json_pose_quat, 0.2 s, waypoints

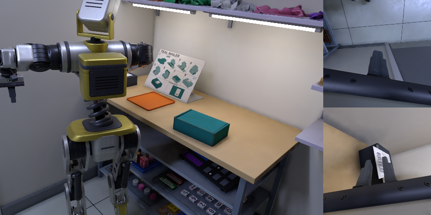R 680 -304 81, 83 -49 -26, 10 -33 94, 24. L 271 343 133, 0 0 -100, 0 100 0, 0. Base. Camera -1083 275 660, 80 -44 -40, -45 -89 8
{"right": {"position": [0.680, -0.304, 0.081], "rotation": [0.491, 0.731, 0.311, 0.358], "gripper": 0.024}, "left": {"position": [0.271, 0.343, 0.133], "rotation": [0.000, 0.000, 1.000, -0.001], "gripper": 0.000}, "base": [0.000, 0.000, 0.000]}

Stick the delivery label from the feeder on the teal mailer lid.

{"right": {"position": [0.681, -0.310, 0.082], "rotation": [0.490, 0.731, 0.311, 0.358], "gripper": 0.016}}
